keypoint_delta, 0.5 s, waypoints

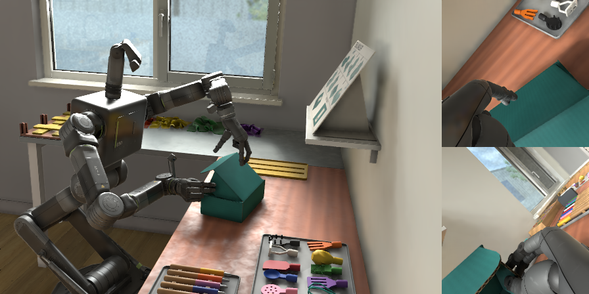R -2 623 1493, 99 -4 -16, -16 -25 -95, 2, tips 15 38 124, 24 55 125, 6 55 123, -10 43 57, -22 41 51. L 55 540 1593, -23 97 10, -89 -25 39, 96, tips 15 9 124, 24 -101 126, 7 -103 125, -10 -40 66, -22 -39 59. Base. Camera 731, 1 30 95, 100 -4 0

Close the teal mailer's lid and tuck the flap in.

R500501500500500496501502504t498505498i499494498m500500500r500500500l500500500 L501542504503501499495499502t500500500i500499500m500500500r500500500l500500500 B500500500
